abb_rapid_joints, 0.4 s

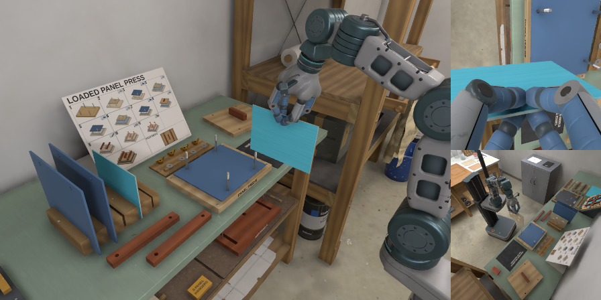R joints 33 -13 1 76 15 85 26, 553 -254 287, 27 -12 -95, 44 -87 24, 4, tips 0 -11 156, 11 0 157, 0 12 157, -12 0 157. Torso joints 545. Base. Camera 427 516 666, 30 -79 -54, -93 -37 2
MoveAbsJ [33.4,-12.6,1.5,75.6,15.1,85.4,25.7], vmax, fine, tool0;
g_MoveTo 4.3;
Set_thumb [0.0,-11.2,156.2];
Set_index [11.0,0.0,156.8];
Set_middle [0.0,12.1,156.6];
Set_ring [-11.8,0.0,157.1];
Set_torso [545.1];
Set_base [0.0,0.0,0.0];

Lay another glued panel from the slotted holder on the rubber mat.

MoveAbsJ [32.6,-11.6,1.6,75.5,15.2,85.4,25.4], vmax, fine, tool0;
g_MoveTo 0.0;
Set_thumb [0.0,10.5,141.7];
Set_index [-22.5,0.0,130.9];
Set_middle [0.0,-19.9,132.6];
Set_ring [22.7,0.0,130.8];
Set_base [-80.5,3.3,-4.8];
